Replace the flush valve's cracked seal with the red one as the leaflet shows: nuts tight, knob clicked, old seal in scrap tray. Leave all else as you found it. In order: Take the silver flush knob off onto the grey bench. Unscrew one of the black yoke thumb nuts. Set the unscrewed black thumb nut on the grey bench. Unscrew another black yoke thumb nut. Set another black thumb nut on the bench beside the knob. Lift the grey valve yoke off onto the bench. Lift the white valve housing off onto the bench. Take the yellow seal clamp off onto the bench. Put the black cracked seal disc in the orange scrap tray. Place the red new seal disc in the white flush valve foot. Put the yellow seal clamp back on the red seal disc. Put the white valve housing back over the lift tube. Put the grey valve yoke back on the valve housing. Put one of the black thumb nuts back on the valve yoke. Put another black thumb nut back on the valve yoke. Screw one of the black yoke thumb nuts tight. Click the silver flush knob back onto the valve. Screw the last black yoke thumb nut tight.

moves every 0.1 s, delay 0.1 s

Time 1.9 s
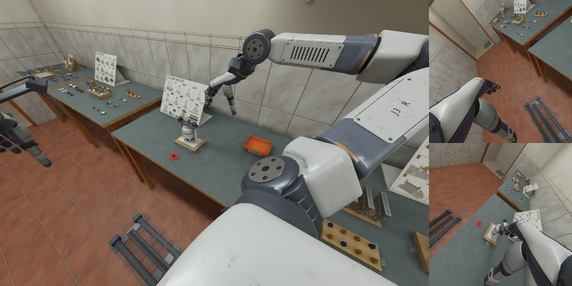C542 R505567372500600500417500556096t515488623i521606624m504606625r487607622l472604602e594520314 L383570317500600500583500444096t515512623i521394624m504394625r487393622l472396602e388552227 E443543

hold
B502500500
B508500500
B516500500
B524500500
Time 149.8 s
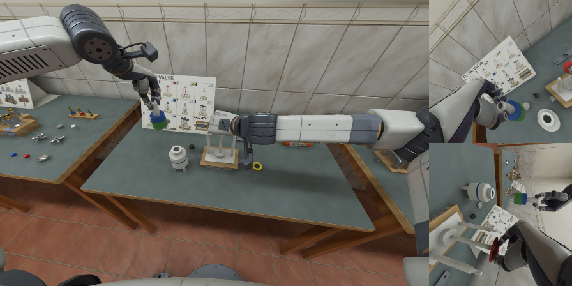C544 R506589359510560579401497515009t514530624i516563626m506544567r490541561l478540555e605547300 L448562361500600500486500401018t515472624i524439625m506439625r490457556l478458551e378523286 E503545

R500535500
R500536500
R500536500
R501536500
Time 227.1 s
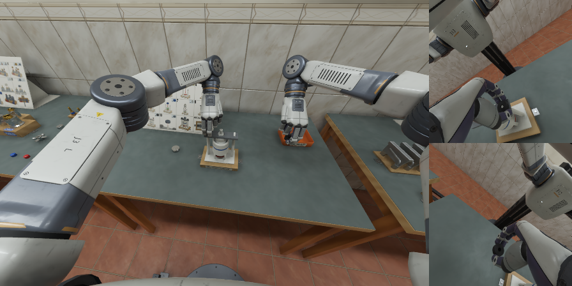C544 R567589346501600499488500401022t515527624i524563625m507564625r490543556l478542551e601535300 L493593362500600500500500600025t523474624i524434625m506433625r490457556l478459551e449542324 E503545

Lt493505500m500495500r500501504l501501504
Li499499500l501502504
Lt498499500r500502504l501502503
Ll501501503
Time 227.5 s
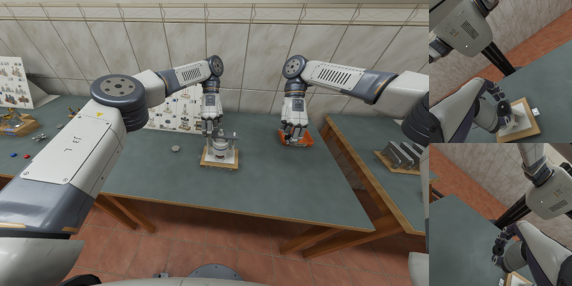C544 R567589346501600499488500401022t515527624i524563625m507564625r490543556l478542551e601535300 L493593362500600500500500600039t516481624i524427625m507426625r490459561l478461556e449542324 E503545

hold
R498500500 L500499500r500500502
R487499503 L500488500l500500501e504486497
R473497506 L499477500t500505500i500495500m500495500r500499501e507474494
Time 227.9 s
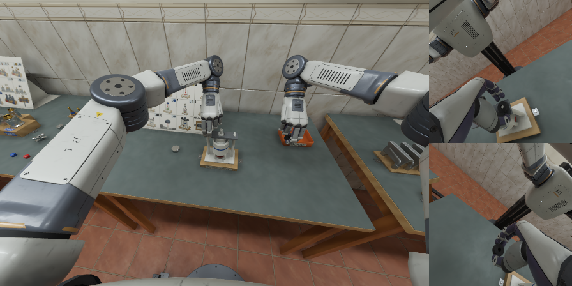C544 R566589346501600499488500401022t515527624i524563625m507564625r490543556l478542551e601535300 L493592362500600500500500600039t515480624i523427625m507426625r490461565l479461558e448542324 E503545

R458495509 L495475502500498500500t500506500i500493500m500493500r500499501l500499501e505475494
R449494511 L490483503500495500500e497485497
R444494513 L483496506500493500500e487497500
R443495513 L477506507500491500500e478505503
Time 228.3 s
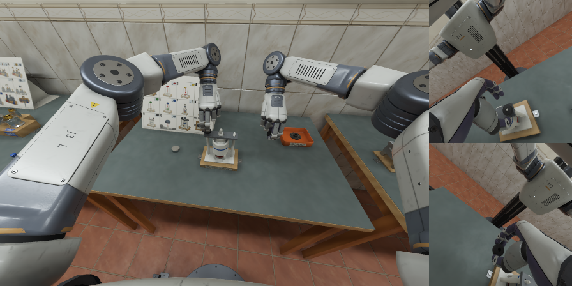C544 R549587350501600499488499401022t515527624i524563625m507564625r490543556l478542551e590535307 L490584363500600500495500600051t515486624i523420625m507420625r490460566l479461559e450534322 E503545

R443496513 L477511507500487500500
R444497512501500501500t501510497m499495498 L477512507500483500500
R454502510m499494498e455505509 L474516508500481500500
R467507507t501511497i500496499e465504505 L470521509500481500500e464515500
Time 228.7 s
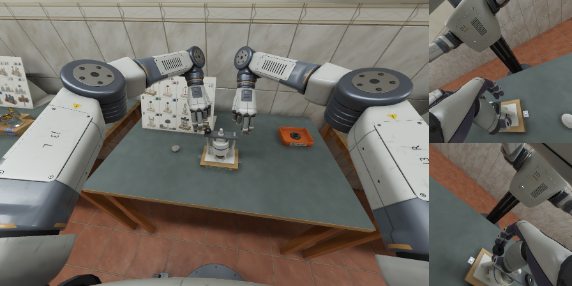C544 R526585356500600499488500401022t515527624i524563625m506564625r490543556l478542551e570536314 L481588366500600500475500597051t515486624i523420625m507419625r490460566l479461560e440535323 E503545

R482507505t501511497i499495499 L465524511500481500500e464518499
Rt500509498i499496499 L463526512500481500500e467516497
Rt500508498i499497499m500495498 L465525511500480500500e470511495
R501500499 L471524508500481500500
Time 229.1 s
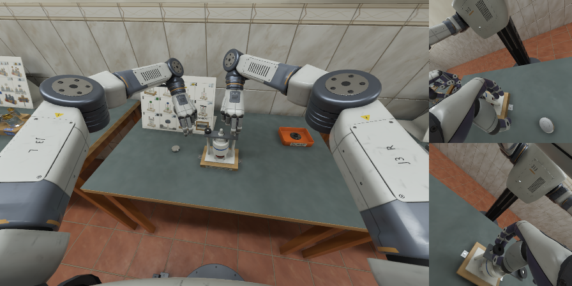C544 R519588357500600500488500401021t516527624i524564625m506564625r490543556l478542551e560538315 L466598371499600500450500586051t515486624i523420625m507419625r490460566l479461560e426542322 E503545

L477520507501482500500
L480520506501482500500
L479526507500484500500
L477535507500487500500
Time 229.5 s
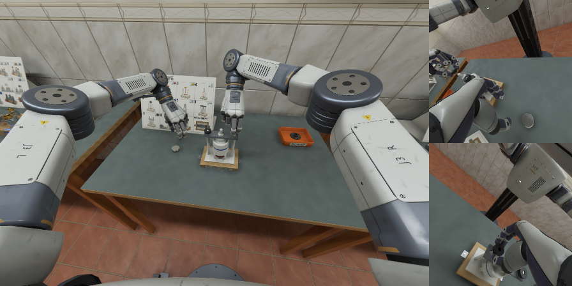C544 R519588357500600500488500401022t516527624i524564625m506564625r490543556l478542551e560538315 L456607374499600500429500570051t515486624i523420625m507419625r490460566l479461560e416546320 E503545

L482537505500489500500
L490532503501487500500
L496519501501473500500
L498507500501456500500
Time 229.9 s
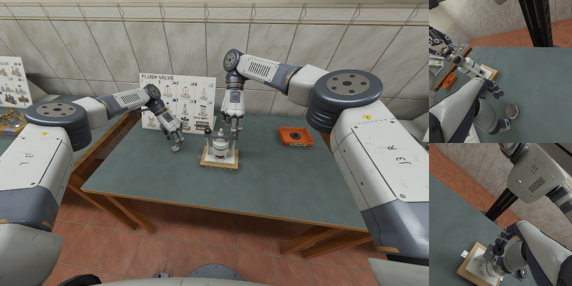C544 R519588357500600500488500401022t516527624i524564625m506564625r490543556l478542551e560538315 L450621376499600500416499555051t515486624i523420625m507419625r490460566l479461560e410554319 E503545

L499500500501445500500e448487469
L500498499501443499500e456480470
Rt499508498 L501498499501447499500
L501499499501451499500e481469480
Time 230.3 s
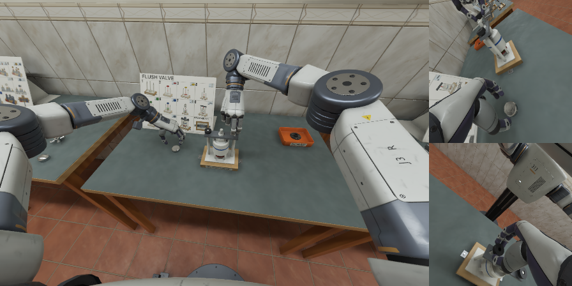C544 R519587357500600500488500401022t516527624i524564625m506564625r490543556l478542551e561538315 L450622376499600500402499482051t515486624i523420625m507419625r490460566l479461560e392549309 E503545

L501498500501459499500
L501499500501469499500
L501500500500478499500e513467501
L500500500500481500500e517468503
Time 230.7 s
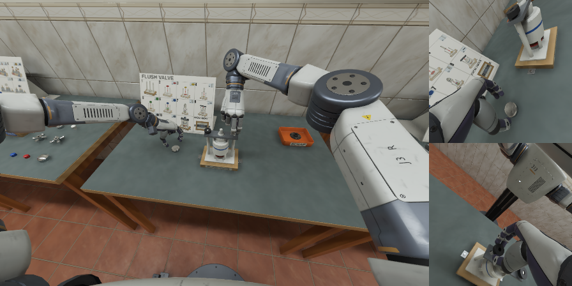C544 R519587357500600500488500401022t515527624i524564625m506564625r490543556l478542551e560538315 L450622376500600500424500435051t515486624i523420625m507419625r490460566l479461560e388537303 E503545

L500499500500482501500e514476502
L500500499500482500500e507488501
L500500500500481500500e504493500
L500500500500480500500e501498500
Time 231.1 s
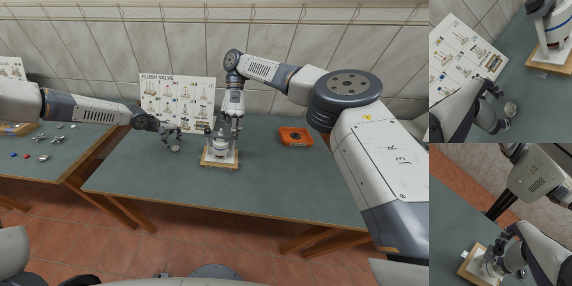C544 R519587357500600500488500401022t515527624i524564625m506564625r490543556l478542551e560538315 L450622375500600500443500418051t515486624i523420625m507419625r490460566l479461560e393528304 E503545

L500500501500479500500e497505500
L500500501500478500500e493513500
L500500501500477500500e491518500
L500500500500479500500e493518501
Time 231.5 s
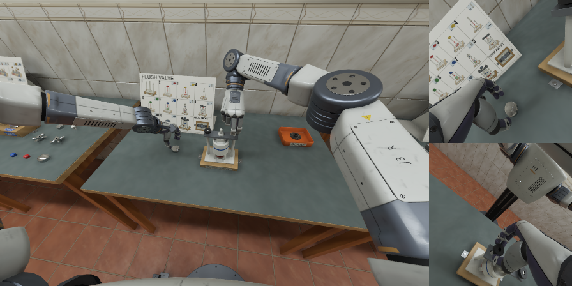C544 R519587357500600500488500401022t515527624i524564625m506564625r490543556l478542551e560538315 L450622376500600500470500405051t515486624i523420625m507419625r490460566l479461560e392529304 E503545

L499499501500487500500
L500500500
hold
hold
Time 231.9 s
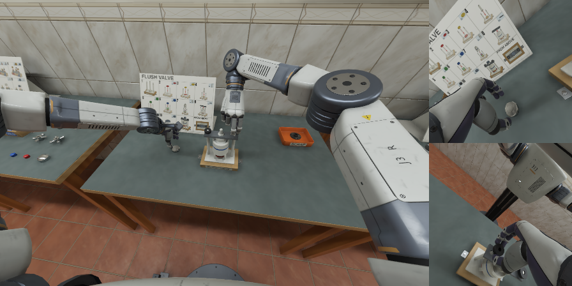C544 R519587357500600500488500401022t515527624i524564625m506564625r490543556l478542551e560538315 L450622376500600500486500401051t515486624i523420625m507419625r490460566l479461560e390534304 E503545

R500500500500501500500 L501502500
R500504501500508500500 L501509500e498512502
R501507502500515500500 L502518500e496522503
R501508502500519500500 L501523500e496525503
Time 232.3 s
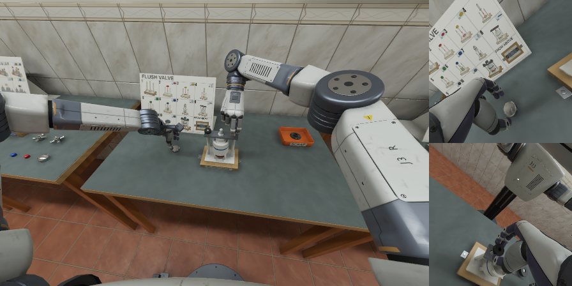C544 R519588358500600500481500402022t515527624i524564625m506564625r490543556l478542551e561538315 L450624376500600500485500401051t515486624i523420625m507419625r490460566l479461560e390535305 E503545

R501507501500519500500 L500523500t500494500i500505500m500505500e496525502
R500506500500519500500 L500517500e495522500
R500505499500520500500 L500511499i500505500m500505500e496515499
R500502500500520500500 Lt500496500i500505500m500505500e496509498
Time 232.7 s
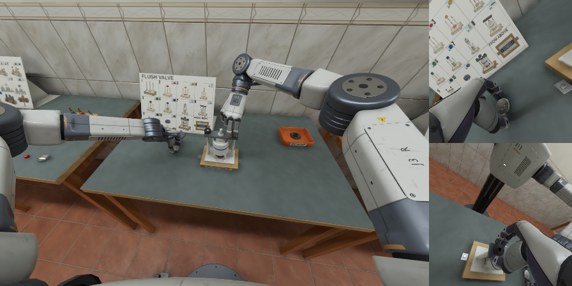C544 R519591358501600500455500411022t515527624i524563625m506563625r490543556l478542551e568539314 L451632376500600499485499401042t515481624i523424625m507424625r490460566l479461560e389546306 E503545

R499501500500522501500 L500502500i500505500m500505500
R499500500500534501500e537502491 Lt500497500i500505500m500505500
R499500500501547500500t500509498 Lt500501500i500505500m500501500
R500500500501555500500t501510498i500497500 Lt500497500i500501500m500501500
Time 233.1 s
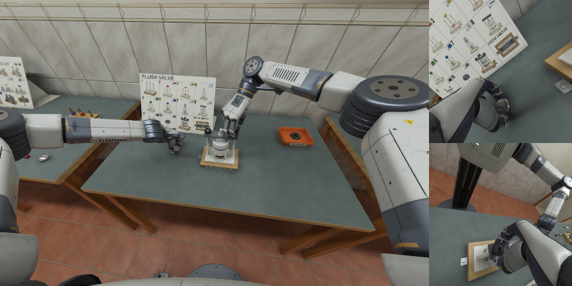C544 R519592358501600500423500437021t514527624i524563625m506563625r490543556l478542551e579539312 L451633376500600500485500401036t515480624i523429626m507428626r490460566l479461560e388548305 E503545

R500499500501557501500t502511498i500496500m500495498e548481473 Lt500492499i500502499m500503499r500500498l500500498
R500499500500557501500t502512497i499496499m500494498 Lt501489498i500502499m500504498r500500497l501500497
R500500500500555501500e522461473 L499500500t501492499r500500497
R500500500501551501500t503511498 Lt501492499i499504500m499505499r500500497l501499497
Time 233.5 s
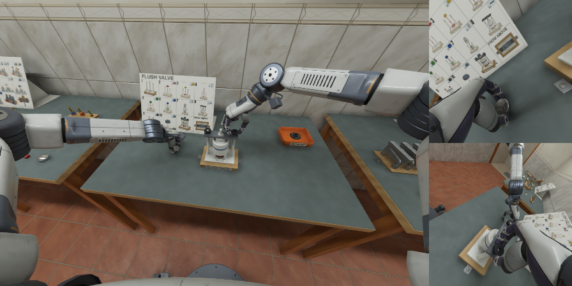C544 R519592358501600499401501512021t513527624i524563625m506563625r490543556l478542551e597532302 L451633376500600500485500401034t515478624i524429625m507428625r490460564l479461557e388548305 E503545

R499500499501546500500 Li499505499r500500497
R499500499500540500500e468438481 Lr500500497l500500498
R500500499500532500500 Li500504499m500505499r500500497l500500498
R500500499500527499500
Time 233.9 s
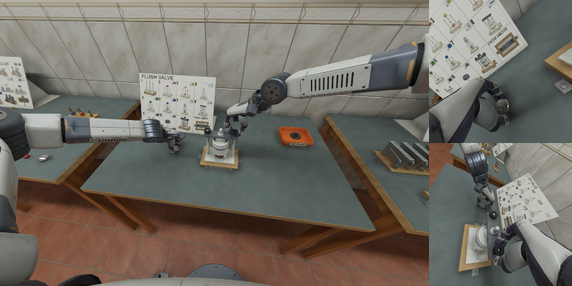C544 R519592358499600499427500568021t513527624i523563625m506563625r490543556l478542551e594511293 L450633376500600499485499401034t515479624i523430625m506429625r490460560l479460554e387548305 E503545

R500500499500524499500t505511497e459465488 Lr500499498l500499498
R500500499500524499500e472480493
R500500499500526499500e478487496
R500500499501529498500e477489497 Lt500491499m500504499r500499498l500499499
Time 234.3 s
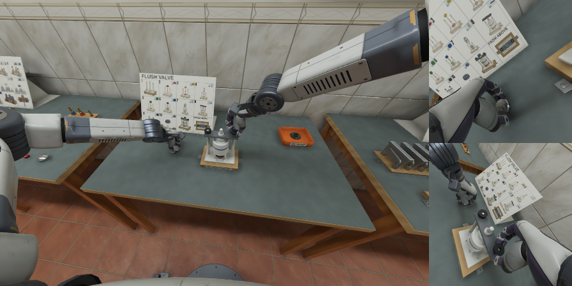C544 R519592358499600499455500589021t513528624i523563625m506564625r490543556l478542551e579496288 L450633376500600499485499401034t516479624i524430625m506429625r490459558l478459552e388548305 E503545

R500500499501531498500e481495501
R499500500500535499500t504509498i499493499m500492497e488503507
R499500500500543499500e491513516
R499500500500551499500e490523525
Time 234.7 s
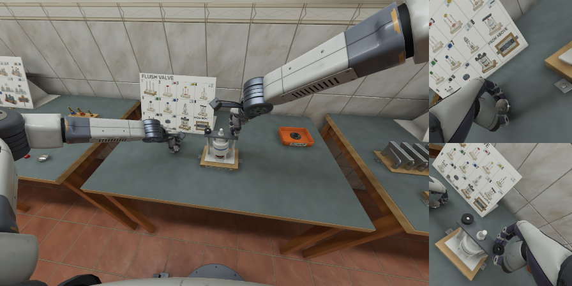C544 R519592358499600500500500600021t514528624i524564626m506564625r490543556l478542551e572495289 L450633376500600500485500401034t515478625i524430625m506429626r490458556l478458551e388548305 E503545

R499500500500556499500e488533532
R499500500500556499500e486541535
R499500500500557499500e483548535
R499500499499557499500e475541528
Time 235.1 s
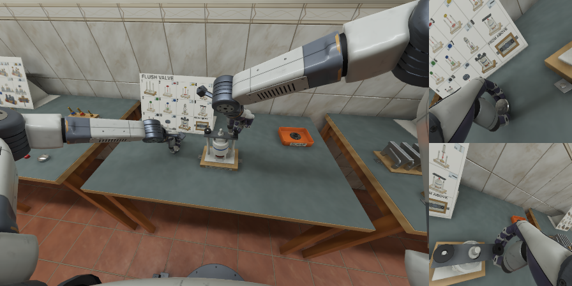C544 R519592358499600501571500571021t515528624i524564626m506564625r490543556l478542551e569507301 L450633376500600500485500401034t515478625i524430625m506429626r490458556l478458551e388548305 E503545

R499500499498558499500
R499500499499557498500t502507498i499496498m500495498e461519512
R498499500499557499500t500502500i500499500m500499500
R498499500499546499500t499499500i500501500m500502500e481526510
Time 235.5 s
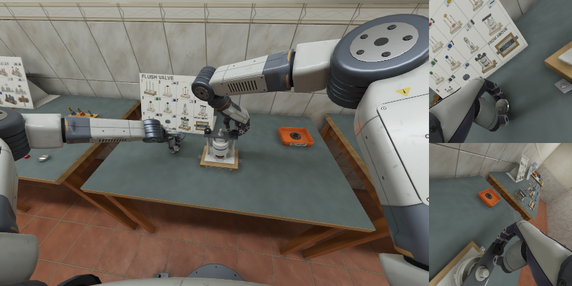C544 R520592358500600501600500497021t516527624i524564626m506563625r490543556l478542551e558520309 L450633376500600500485500401034t515478625i524430625m506429626r490458556l478458551e388548305 E503545

R499500500499506500500t500497500i500503500m500503500e498508503
R500501499499466499500t500494500i499506500m500505500
R500499498500446499500i499508499m500507499r500500503l500499501 L500500499
R500499499500442500500t500498500i500505499r500499504l501498505 Lt500492498r499499500
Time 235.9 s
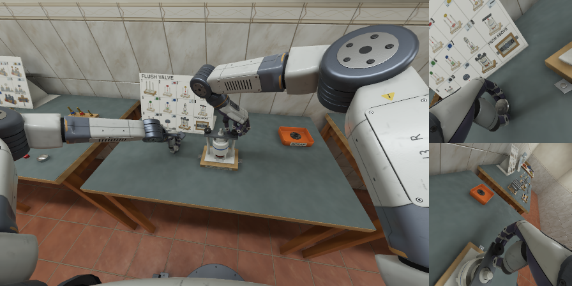C544 R519592358500600500600500502031t515523624i523569626m506569626r490543556l478542551e555522311 L450633376500600500485500401034t515478625i524430625m506429626r490458556l478458551e388548305 E503545

R501500501500441501500i500501499m500502499r500498507l500498504
R501500501500443500500m500499500r500499504l501498506
R500500500500442500500i500499500r500500503e548494486
R499499500500442500500r500500502l501500504
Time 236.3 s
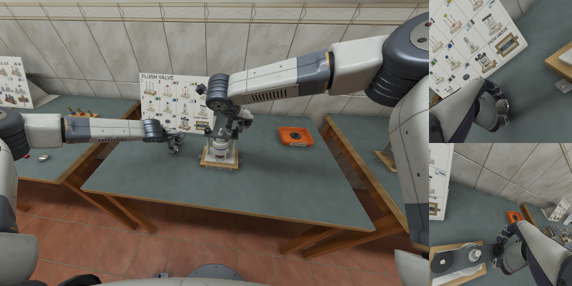C544 R519592358500600500565500576034t515522624i523572625m506572625r490541563l479539557e572517306 L450633376500600500485500401034t515478624i524430625m506429626r490457557l478458551e388548305 E503545

R500500500500442501500l500500502e553507483
R501501500500444501500r500499502
R502501500500448501500
R501500501500453501500e533518488
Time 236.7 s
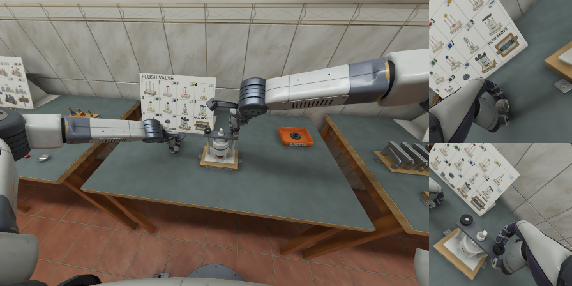C544 R519592358501600500489500599034t515522624i523571625m506571625r490541565l479539560e592519300 L450633376500600500485500401034t515478624i524430625m506429626r490457557l478458551e388548305 E503545

R501500501500457501500
R500500502500460501500
R501501502499462501500e512520500
R501501502499462500500r500500501
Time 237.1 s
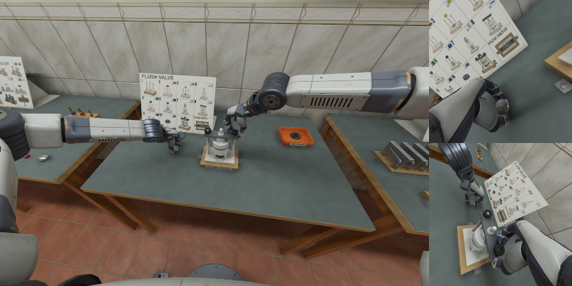C544 R519591358501600500434500575034t515522624i523571625m506571625r490541565l478539560e603527296 L451633376500600500485500401034t515478624i524430625m506429626r490457557l478458551e388548305 E503545

R501500501500461500500
R500501500500459500500
R500501501500454500500e486529517
R500501501499449500500
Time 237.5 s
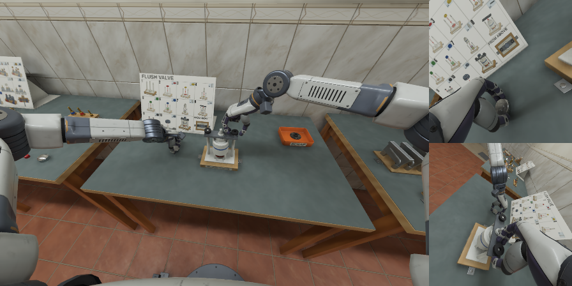C544 R519592358501600500404501528034t515522624i523571625m506571625r490541566l478539560e604539299 L450633376500600500485500401034t515478624i524430625m506429626r490457557l478458551e388548305 E503545

R500500500499445500500
R499501500500443500500e454512525
R499501500500441500500
R499500500500441500500
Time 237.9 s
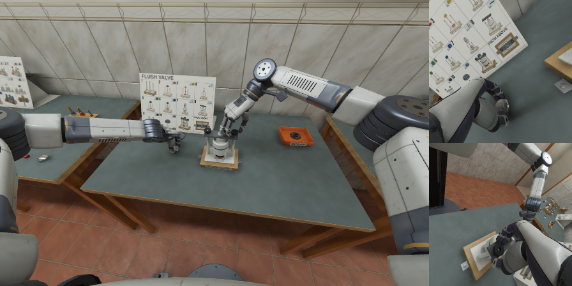C544 R519591358500600501412500452034t515522624i523571625m506571625r490541566l479539560e591547308 L450633376500600500485500401034t515479624i524430625m506429626r490457557l478458551e388548305 E503545

R499500500499446499500t500504500i500496500m500496500e441499516
R500500500500457498500
R500500500500464498500t500504500i500496500m500496500e461491505
R501501500500468498500t500499500i500496500m500496500e466481501 Lt501491499i499503500
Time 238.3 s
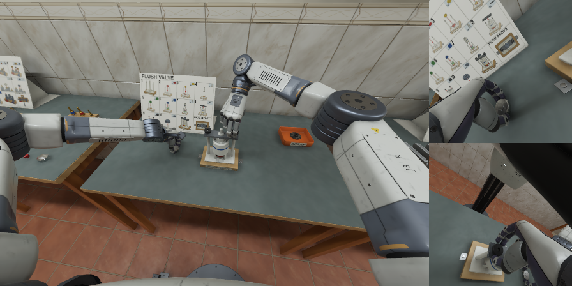C544 R519592358499600500464499407028t515525624i523568625m506568625r490541566l479539560e570547315 L451633376500600500485500401034t515478624i524430625m506429626r490457557l478458551e388548305 E503545

R500500500501480498500i500496500m500496500
R500499501501492499500i500496500m500496500
Ri500496500m500496500
R501500501500500499500i500498500m500496500
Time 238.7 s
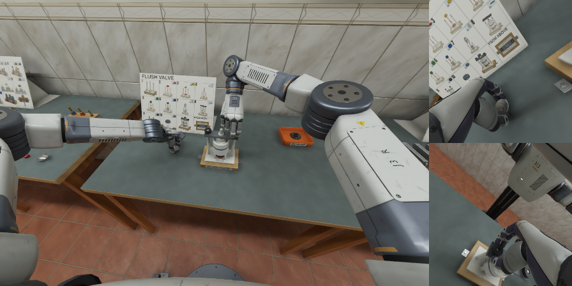C544 R519592358499600500488500401025t515524624i523564625m506563625r490541566l479539560e561543316 L451633376500600500485500401034t515478625i524430626m506429626r490457557l478458551e388548305 E503545

Rt500502500i500499500m500501500
R501500501500512499500t500506499i500498499m500499499r500500499l500500499e510498498 L500493500
R501501501501535500500t500511498i499495498m500497498r500500497l501500497 L500480500
R501501500501552500500t501511498i499494498m500495498e552494491 L498465497
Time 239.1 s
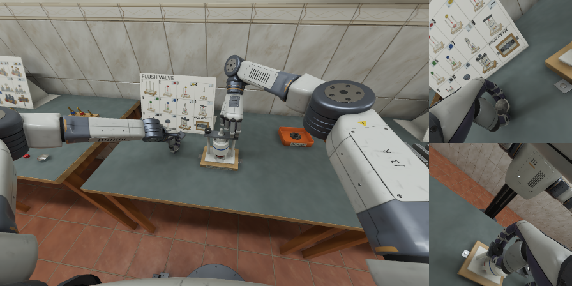C544 R519592358501600500476500403023t515526624i524564625m506563625r490541566l478539559e562543316 L451631375500600500485500401034t515478625i523430626m506429626r490457557l478458551e388548305 E503545

R501500499500558501500i499493498m500494498r500500497l501501497 L496453491
R501499499500558501500r500500497l501501497e560492481 L492447487
R501499500500559501500r500500497e557488477 L490446486500500500500
R501500500500559501500t504510498r500500497l500500498 L490446485t501490498i499505499m501506498
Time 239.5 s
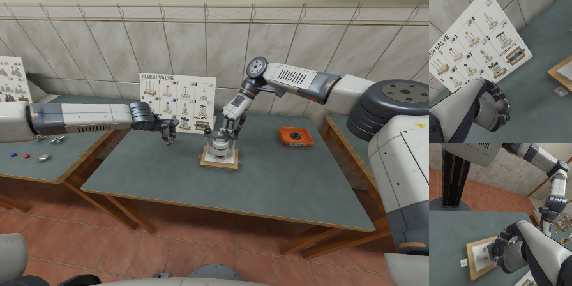C544 R519592358501600500413501450021t513526624i524562625m506562625r490541561l479540555e584540310 L448612372500600500486500401034t515478625i523430626m506429626r490457557l478458551e383540299 E503545

R501500499501560501500e541472471 L490445483t501489498r500499499
R501499499501556501500r500501497l500500498 L491453485t501488497i499506498
R501499498500549501500e510456476 L493465489
R500500498500544501500 L494475493i499505499
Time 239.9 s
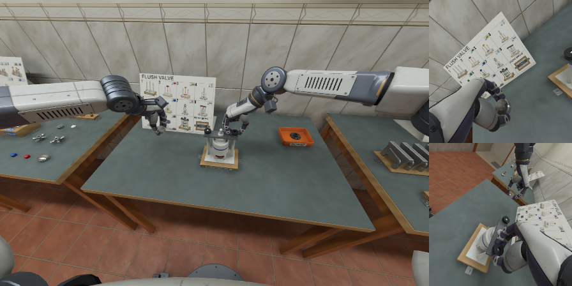C544 R519592359501600500404501529021t514527624i524563625m506562625r490541558l479540553e599530300 L444592366500600500485500401033t515478624i523430625m507429626r490457556l478458551e376533290 E503545

R499500498500537500500t504510498r499501498l500501499 L497485496t501492499i499503500m500504499
R499500498501529500500 L498494498
R499500498500525500500e461451486
R499500498500523500500t505510498r500501499l500501499 Le501495499
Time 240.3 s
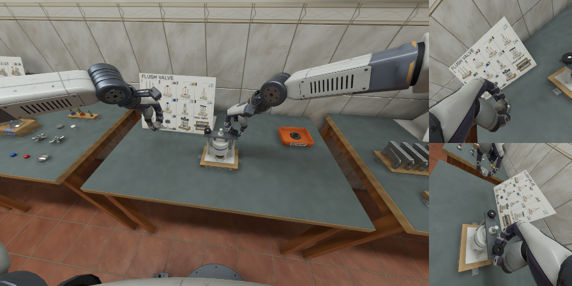C544 R519592358500600500429500571021t514527624i524562625m506562625r490542556l479541551e593510293 L443586364500600500485500401034t516478624i523430626m507429626r490457556l478458551e375532287 E503545

R500500498500523499500e458464488
R500499497500525499500e471479492 L500499499
R499500497500527499500e476486495
R499500498500527499500e476489497
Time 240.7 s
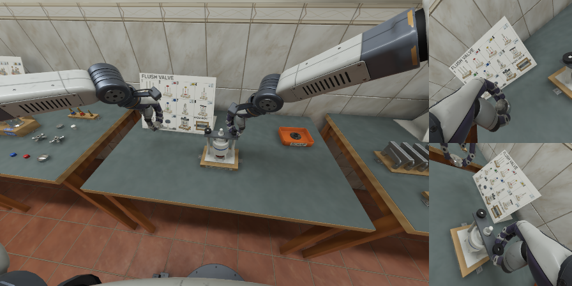C544 R520592358500600499458500591020t515527624i524563625m506563625r490543556l478542551e578496288 L443586364500600500485500401034t516478624i523430626m507429626r490457556l478458551e375531286 E503545

R499500498501527500500e480493500
R499500498501533500500e487502506
R498500499500546499500e490513516
R498500499500555499500e489524526 L500500500
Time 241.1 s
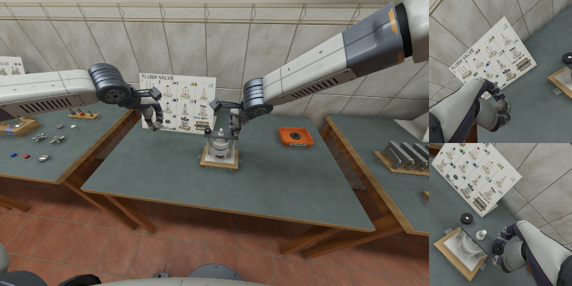C544 R520592358500600500501500600020t516528624i524563625m506563625r490543556l478542551e571494289 L443586364500600500485500401034t516478624i523430626m507429626r490457556l478458551e375531287 E503545

R498500499500558500500e487533532
R498500499500558500500e486542535
R498499499500558499500e484548534
R498500500500558499500
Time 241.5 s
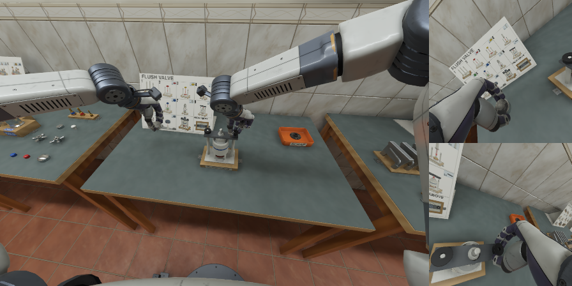C544 R520592358499600500574500567020t516528624i524563625m506563625r490543556l478542551e567507301 L443586364500600500485500401034t516478624i523430626m507429626r490457556l478458551e375531287 E503545

R498500500499559499500
R498499500500559499500t502505499i499497499m500497499 Lt499492498i500504499
R498499500500559500500t500501500i500501500m500501500e476533515
R498499500500533500500t500498500i500502500m500502500
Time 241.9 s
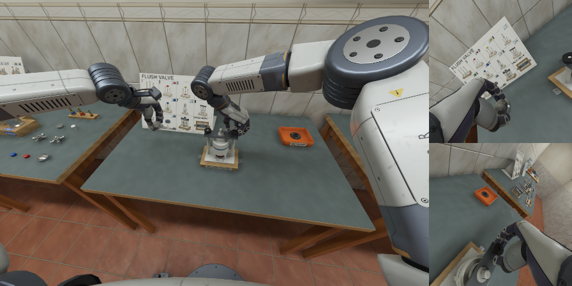C544 R520592358500600500600500490021t516527624i524564625m506563625r490543556l478542551e556520310 L443586364500600500485500401034t515478624i523430626m507429626r490457556l478458551e375531287 E503545

R500500500499490500500t500495500i500503500m500503500
R500500499500456500500t500493500i500506500m500507500r500499502l500499501e518480492
R500499499500443500500t499497500i500506500m500507500r500497503l501498505e531481491
R500499499500442500500i500504500r500498506l500499504 Lt502492499
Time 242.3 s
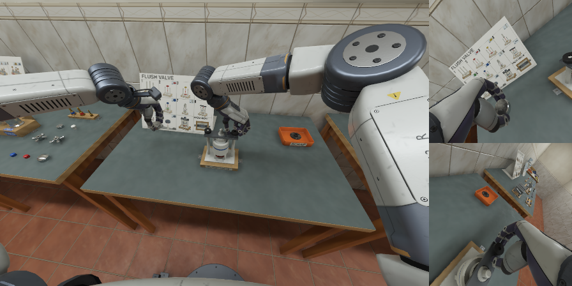C544 R519592358500600500599500510032t516522624i524569625m506569626r490542557l478541551e557522311 L443586364500600500485500401034t514478624i524430625m507429626r490457556l478458551e375531287 E503545

R500500501500442500500m500501500r500499504l501498504
R500500501500442500500l500499504e546491486
R500500499500442500500m500499500r500500502l501499504
R500500499500442500500r500500502e553503483
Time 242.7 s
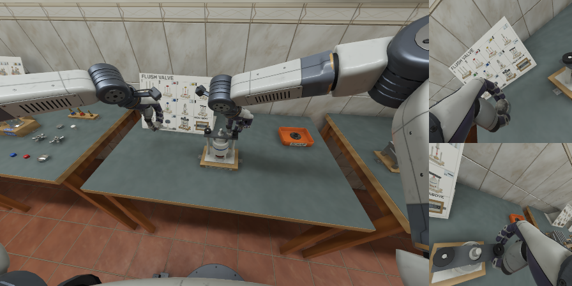C544 R519592358500600499559500581035t515522624i524572625m506572626r490540562l478539557e574518306 L443586364500600500485500401034t516478624i524430626m507429626r490457556l478458551e375531287 E503545

R501500500500442501500r500500502
R501501500500445501500r500500502e548514483
R502501500500450501500r500500502
R501500501500454501500r500500502
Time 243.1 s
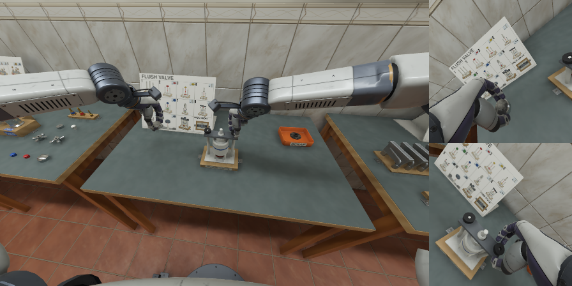C544 R519592358501600500482500598035t515522624i524572625m506572626r490540564l479539559e594521299 L443586364500600500485500401034t516478624i524430626m507429626r490457556l478458551e375531287 E503545

R500500501500458501500
R500500502500462501500
R501501502499463501500e509520501
R501501501499462500500
